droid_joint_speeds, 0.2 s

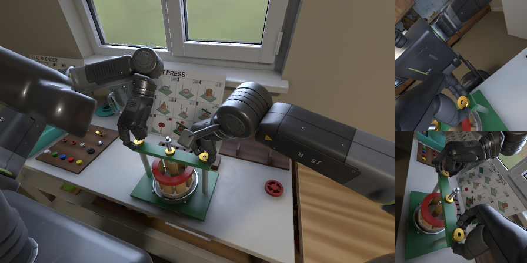R joints 133 55 -93 127 -79 62 -157, 424 -110 930, 1 -1 -100, 61 79 0, 34, tips 15 22 125, 24 71 125, 6 71 126, -10 40 66, -21 39 60. L joints 120 24 -87 88 139 -115 -109, 422 100 929, 1 -1 -100, 100 -8 1, 22, tips 16 -29 124, 25 -65 125, 6 -66 126, -10 -43 56, -22 -42 51. Torso joints 127. Base. Camera 112 -221 1288, 71 29 -64, 35 -94 -4

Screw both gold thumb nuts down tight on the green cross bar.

[0.00, 0.01, 0.01, -0.02, 0.07, -0.02, -0.15, 0.64, 0.000, 0.000, 0.000, 0.000, 0.000, 0.000, 0.000, 0.000, 0.000, 0.000, 0.000, 0.000, 0.000, 0.000, 0.000, 0.99, -0.41, -1.25, 0.10, 0.12, 0.01, -2.17, 0.93, 0.000, 0.000, 0.000, 0.000, 0.000, 0.000, 0.000, 0.000, 0.000, 0.000, 0.000, 0.000, 0.000, 0.000, 0.000, -0.004, 0.000, 0.000, 0.00]
